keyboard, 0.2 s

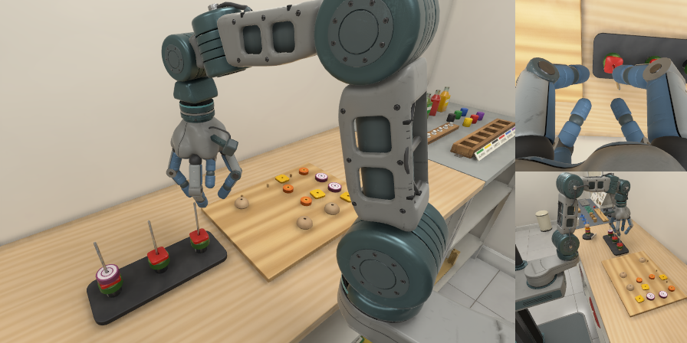R -108 345 495, -1 100 0, -100 -1 8, 46, tips 0 -33 158, 32 0 157, 0 32 158, -32 0 157. Base. Camera 516, 0 52 86, 100 1 0

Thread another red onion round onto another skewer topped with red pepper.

> d40 f11 w26 e1
